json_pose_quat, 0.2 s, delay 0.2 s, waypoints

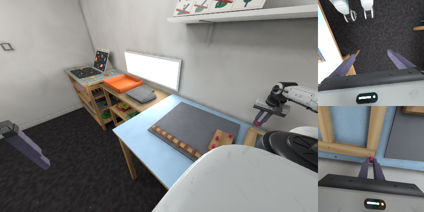R 38 -846 882, 1 -20 -98, 100 4 0, 17. L 426 113 1087, 0 0 -100, 0 100 0, 128. Base. Head -45 35. Camera 132 -62 1352, 58 -58 -57, -71 -71 0
{"right": {"position": [0.038, -0.846, 0.882], "rotation": [0.073, 0.689, 0.717, -0.072], "gripper": 0.017}, "left": {"position": [0.426, 0.113, 1.087], "rotation": [0.001, 0.000, 1.000, 0.000], "gripper": 0.128}, "base": [0.000, 0.000, 0.000], "head": [-0.784, 0.611]}

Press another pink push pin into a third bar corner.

{"right": {"position": [0.035, -0.847, 0.877], "rotation": [0.074, 0.692, 0.715, -0.073], "gripper": 0.000}, "base": [-0.001, 0.000, 0.000], "head": [-0.769, 0.612]}
